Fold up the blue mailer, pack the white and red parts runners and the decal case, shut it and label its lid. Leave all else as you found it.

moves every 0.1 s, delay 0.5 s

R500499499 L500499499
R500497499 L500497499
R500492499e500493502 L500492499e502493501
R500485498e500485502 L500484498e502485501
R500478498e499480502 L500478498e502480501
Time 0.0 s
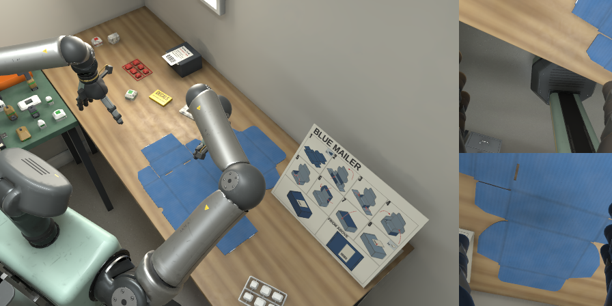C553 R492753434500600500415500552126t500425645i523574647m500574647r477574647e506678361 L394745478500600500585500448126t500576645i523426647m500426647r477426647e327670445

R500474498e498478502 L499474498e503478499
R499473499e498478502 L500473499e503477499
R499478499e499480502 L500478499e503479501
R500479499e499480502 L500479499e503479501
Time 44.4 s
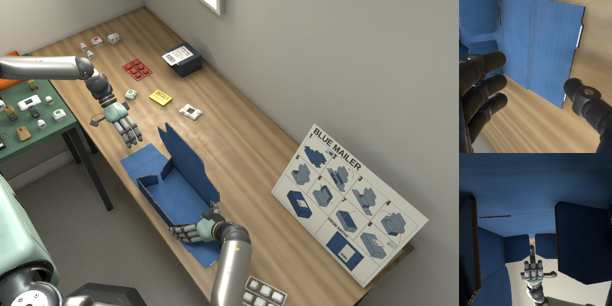C553 R471791403444560557428500431126t500419642i523573647m500578645r477581642e493710295 L410784478545571446456570555054t500537645i523465647m500465647r477465647e317699479

R500498499t500514506m500498501r500485506 L516499478
R500503500499500498500t500509503i500493501m500494501r500498501 L514494482t500499500i500501500m500501500r500501500
R499511501496500496500t500501501i500501500m500501500r500502500 L508487489
R498512501495500496500t500488495i500508497m500506498r500509497 L504479493
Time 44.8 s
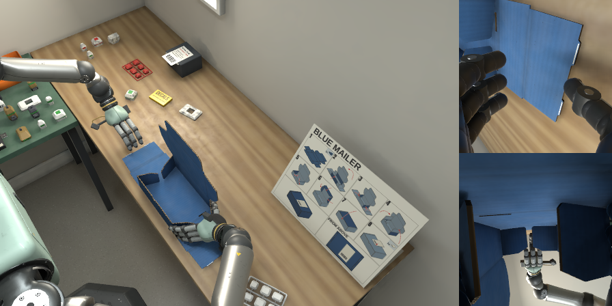C553 R471788403442554561428500431126t500421642i523573647m500574646r477581643e493711292 L411787476545570445455571555054t500537645i523465647m500465647r477465647e317700480

R498511500495500496500t500487495r500507498 L504476493t500494499i500503500m500503500r500503500
R499499498501500501500i500509496m500506498 L499505500t500488498i500506499m500506499r500506499
Rt500495498i500510496 L497516504t500483496i500509498m500509498r500509498
Ri500505498 Lt500486497i500508499m500508499r500508499
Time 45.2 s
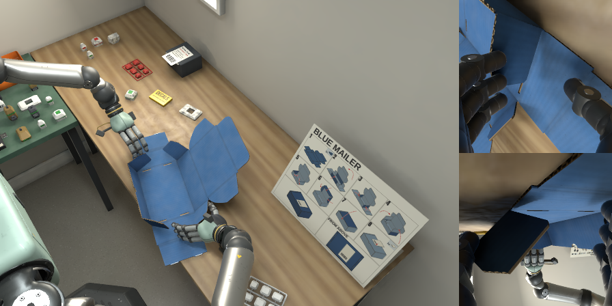C553 R471789403442554561428501431115t500435648i523566649m500567648r477567648e492712291 L417786468544571444456571555054t500537645i523465647m500465647r477465647e320701480

Ri500501500 Lr500505499
R499498499501500499500i500498501
Lt500511503i500496501m500496501r500496501
R500500499 L500497498t500515503i500492501m500492501r500492501
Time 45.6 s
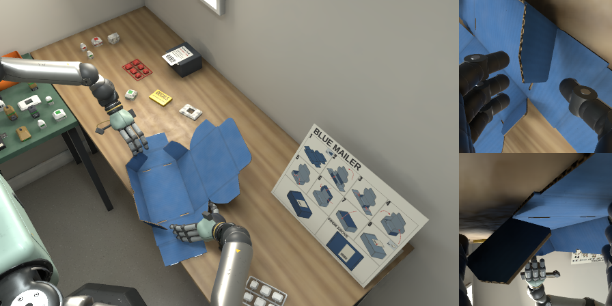C553 R471790403442556559428499431126t500424644i523574646m500575646r477575646e493711294 L417784467544571445456571555043t500530644i523469646m500469646r477469646e319700480

R499506498498500498500 L502486495
R498511497496500496500 L504474491501500500500t500505501i500499500m500499500r500499500
R498509497 L508469487t500503500i500499500m500499500r500499500
R498509496499500498500i500498501 L511470484t500499500i500501500m500501500r500501500
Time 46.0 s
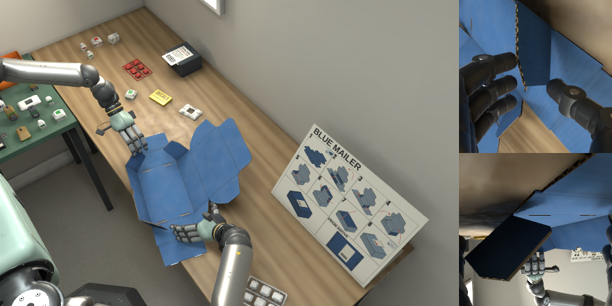C553 R471790403443556560428501431126t500423644i523577645m500575646r477575646e493711293 L417784468544570444456571555026t500519642i523475645m500475645r477475645e319701480

L516473479t500498500
L520475476t500492499i500504500m500504500r500503500e512491501
Ri500498501 L521481473t500498500i500503500m500503500r500502500
L523487471t500495499i500503500m500503500r500503500
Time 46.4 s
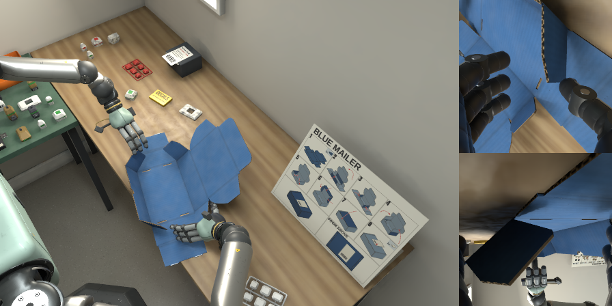C553 R471791404444559558428500431126t500422644i523577645m500575646r477575646e493711294 L418777465545571445456571555045t500532645i523469646m500469646r477469646e318699480

L524494468t500485496i500508499m500508499r500508499
L524500468t500498500i500502500m500502500r500502500
Ri500498501 L524507470
L522512472t500498500i500503500m500503500r500502500
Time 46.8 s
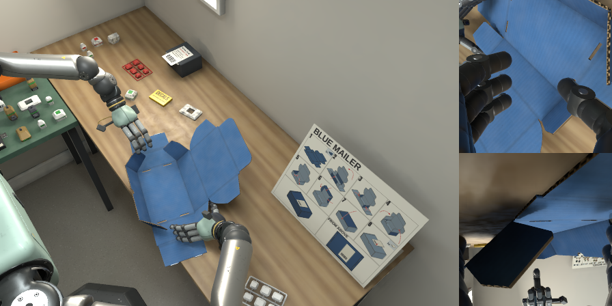C553 R471791404444560557428498431126t500422644i523576645m500575646r477575646e493710295 L426765456545571445456571556041t500529644i523471646m500470646r477470646e320696480

L516515479t500502502i500500501m500500501r500500501e521505501
L508514488t500503501i500499500m500499500
L493501508498500498500
L478487526496500497500
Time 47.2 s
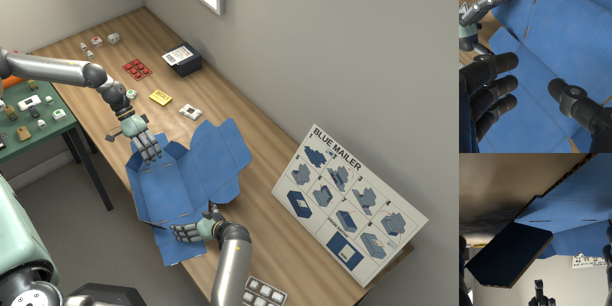C553 R471791404444560557428498431126t500422644i523576645m500575646r477575646e493710295 L436764443544571445456571556028t500522643i523476646m500475646r477475646e328696481

Ri500497502 L470479535496500496500t500504500i500497500m500497500r500498500
L469481536496500496500i500498500m500499500r500499500
L470490536496500497500t500505500i500497500m500497500r500497500
L470499537496500498500t500502500i500499500m500499500r500498500
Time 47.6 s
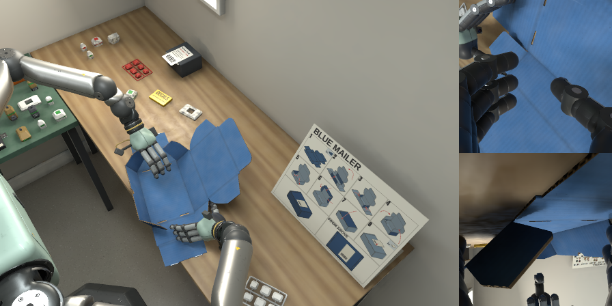C553 R471791404443560557428498431126t500422644i523576645m500575646r477575646e493710295 L442770436544571445456571555031t500524645i523475646m500475646r477474647e336698481

Ri500498501 L470505536496500498500t500504500i500497500m500496500r500496500e484500496
L469508537497500497500t500502500i500498500m500498500r500498500e486498497
L470510535498500497500t500504500i500496500m500496500r500497500
L472516533498500498500
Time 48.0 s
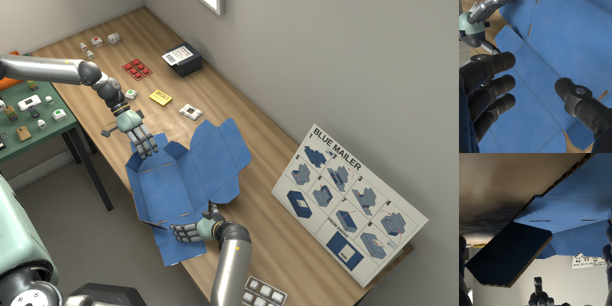C553 R471791403444560557428498431126t500422644i523575646m500575646r477575646e493710295 L429762451548564441460577551037t500528645i523473646m500473646r477473647e322697480

L477525528t500502500
L482533522
L490537511
Ri500497501 L497537502
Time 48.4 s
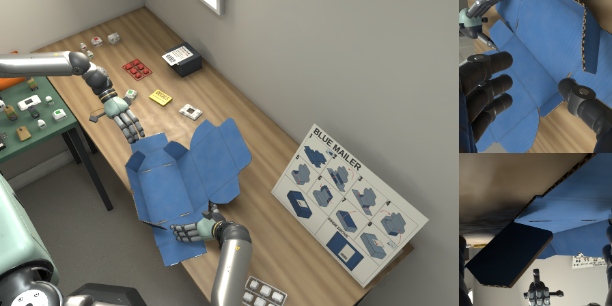C553 R471791404444560557428498431126t500422644i523576646m500575646r477575646e493710295 L416765468551559437463581546043t500531645i523470646m500470646r477470647e313697478

Ri500497501 L501522498
Ri500497500 L500507499
L500499499500500500500
hold
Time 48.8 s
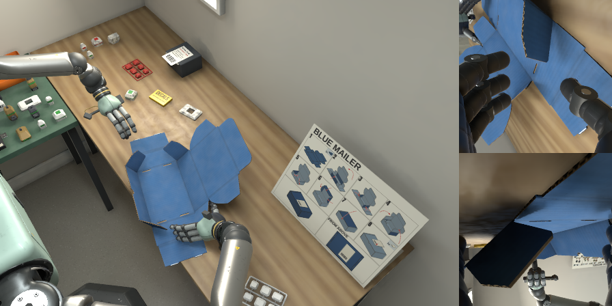C553 R471791404444560557428498431126t500422644i523576646m500575646r477575646e493710295 L407777480552557436464582545047t500533645i523468646m500468646r477469647e313700479

Ri500497501
hold
hold
L501498499
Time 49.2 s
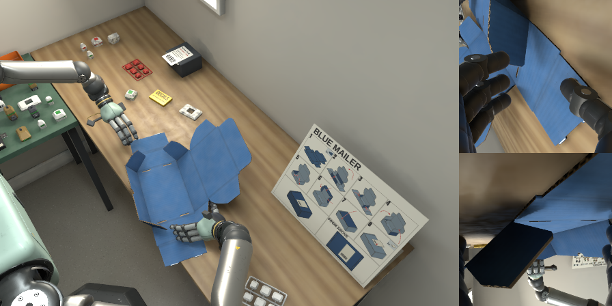C553 R471791404443560557428498431126t500422644i523576645m500575646r477575646e493710295 L407785480551557436464582545047t500533645i523468646m500468646r477468647e316703479

Ri500497502
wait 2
Ri500496502 L502497496504500503500t500502500i500498500m500498500r500498499
L504495493508500507500r500498499
L505495492509500508500t500504500i500497500m500497500r500496500
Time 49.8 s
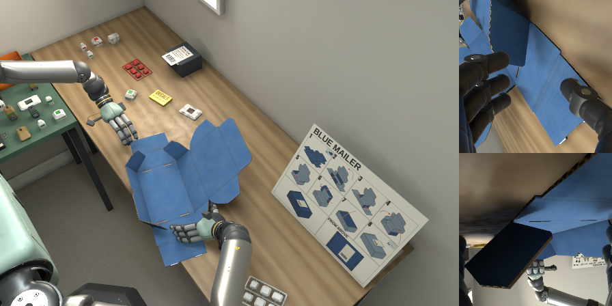C553 R471791404444560557428498431126t500422644i523576645m500575646r477575646e493710295 L407785480551557436464582545047t500533645i523468646m500468646r477468647e316703479

Ri500496502 L505495493509500507500
hold
hold
hold
hold
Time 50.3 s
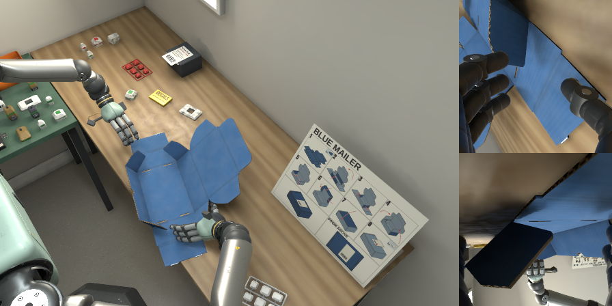C553 R471791404444560557428498431126t500422644i523576645m500575646r477575646e493710295 L408784479549563440460578549049t500534645i523467646m500467646r477467646e316702479

L502476495
L503456491501501500500
L502457489504505500500e497483499
L502473486507510499500t500499500r500501500e504484501
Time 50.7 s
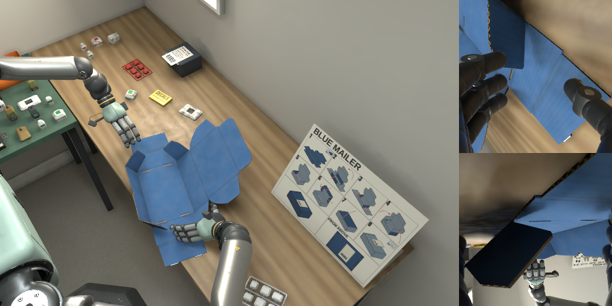C553 R471791403443560557428498431126t500422644i523576646m500575646r477575646e493710295 L409783477545571445456571555054t500537645i523465646m500465646r477465647e316700479

Ri500496502 L504486479515520496500
L505496473522530494500t500500501r500501500
L505500469525535494500t500499500
L504502467526536494500i500501500m500501500
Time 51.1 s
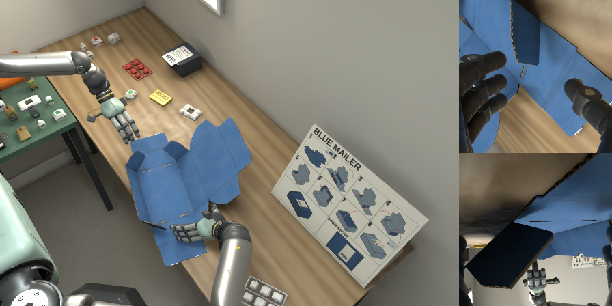C553 R471791404443560557428498431126t500422644i523576646m500575646r477575646e493710295 L410774476545571445456571556054t500537645i523465646m500465646r477465647e313697479

L503503466527537493500t500496499r500502499
L503503466527537493500t500499500r500501500e522483501
L503503467527537493500t500497500i500501500m500501500r500502500e527481499
Ri500496501 L503504467527537493500t500500501r500500501
